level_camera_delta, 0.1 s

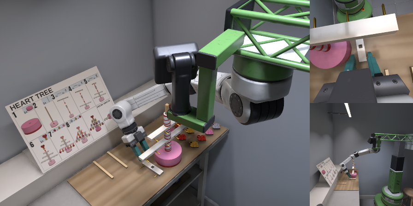R -84 900 870, 41 83 -37, -67 0 -74, 34. Base. Camera 962, -3 58 81, 100 4 0

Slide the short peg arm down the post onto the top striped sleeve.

R501503499500500500500
